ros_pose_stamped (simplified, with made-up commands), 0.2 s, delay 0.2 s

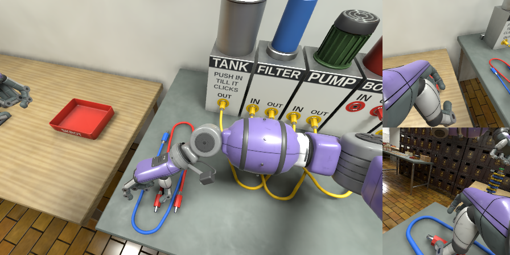R 284 114 29, -37 26 -89, 1 96 28, 43, tips 15 7 119, 15 86 120, 6 43 74, -10 40 66. L 425 397 192, -26 -41 -87, -96 18 21, 16, tips 17 -25 106, 17 -69 108, 6 -43 74, -10 -40 66. Base. Head 0 52. Camera 142 0 502, 62 0 -79, 0 -100 0
right_pose: {position: {x: 0.2839, y: 0.1140, z: 0.0294}, orientation: {x: 0.022, y: -0.972, z: -0.138, w: 0.189}}
right_gripper: {position: 0.0429}
right_thumb: {thumb_x: 0.0150, thumb_y: 0.0070, thumb_z: 0.1186}
right_index: {index_x: 0.0151, index_y: 0.0863, index_z: 0.1196}
right_middle: {middle_x: 0.0062, middle_y: 0.0435, middle_z: 0.0739}
right_ring: {ring_x: -0.0101, ring_y: 0.0404, ring_z: 0.0657}
left_pose: {position: {x: 0.4250, y: 0.3971, z: 0.1917}, orientation: {x: 0.636, y: -0.729, z: 0.072, w: 0.244}}
left_gripper: {position: 0.0159}
left_thumb: {thumb_x: 0.0169, thumb_y: -0.0251, thumb_z: 0.1060}
left_index: {index_x: 0.0171, index_y: -0.0686, index_z: 0.1075}
left_middle: {middle_x: 0.0061, middle_y: -0.0435, middle_z: 0.0742}
left_ring: {ring_x: -0.0100, ring_y: -0.0404, ring_z: 0.0662}
base: {forward: 0.0000, left: 0.0000, turn_left: 0.000}
head: {pan: 0.000, tilt: 0.906}

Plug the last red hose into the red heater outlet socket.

right_pose: {position: {x: 0.2856, y: 0.1281, z: 0.0259}, orientation: {x: 0.022, y: -0.972, z: -0.137, w: 0.189}}
right_gripper: {position: 0.0425}
right_thumb: {thumb_x: 0.0147, thumb_y: 0.0072, thumb_z: 0.1187}
right_index: {index_x: 0.0152, index_y: 0.0867, index_z: 0.1189}
right_middle: {middle_x: 0.0062, middle_y: 0.0443, middle_z: 0.0732}
right_ring: {ring_x: -0.0101, ring_y: 0.0408, ring_z: 0.0652}
left_pose: {position: {x: 0.4251, y: 0.3974, z: 0.1916}, orientation: {x: 0.636, y: -0.729, z: 0.072, w: 0.244}}
left_gripper: {position: 0.0160}
left_thumb: {thumb_x: 0.0170, thumb_y: -0.0249, thumb_z: 0.1060}
left_index: {index_x: 0.0170, index_y: -0.0684, index_z: 0.1075}
left_middle: {middle_x: 0.0061, middle_y: -0.0434, middle_z: 0.0742}
left_ring: {ring_x: -0.0100, ring_y: -0.0404, ring_z: 0.0663}
base: {forward: -0.0001, left: -0.0001, turn_left: 0.000}
head: {pan: 0.002, tilt: 0.906}
